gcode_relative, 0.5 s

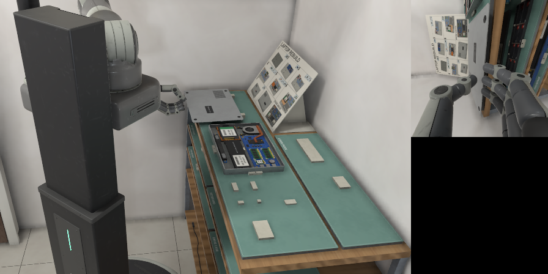R 629 199 48, 65 -69 -31, -21 23 -95, 9, tips 0 -17 175, 30 15 178, 0 15 178, -30 15 178. Base. Camera -670 -773 837, 72 46 -51, 56 -83 5

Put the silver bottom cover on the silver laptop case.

G91 G1 X13.3 Y-14.8 Z-17.8 A-0.6 B-0.1 C0.6 S9.2
